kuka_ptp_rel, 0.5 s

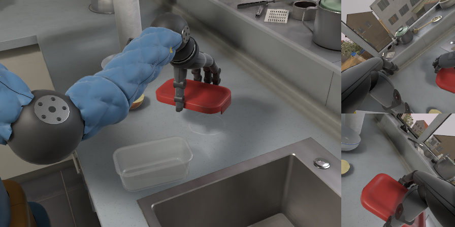R joints 49 34 -54 86 51 -57 6, 580 -163 116, 1 1 -100, 82 57 1, 96, tips 17 -10 123, 29 104 124, 6 101 125, -17 101 121. L joints 83 14 -70 96 45 -98 70, 542 9 330, 0 0 -100, -100 0 0, 96, tips 17 13 122, 29 -106 123, 6 -107 125, -18 -107 121. Torso joints 455. Camera 267 -809 566, 30 76 -58, 91 -40 -5

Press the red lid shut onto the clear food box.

R: PTP_REL {A1 -2.66, A2 9.25, A3 0.16, A4 6.92, A5 18.84, A6 0.04, A7 -25.38}
R: GRIP(81.1)
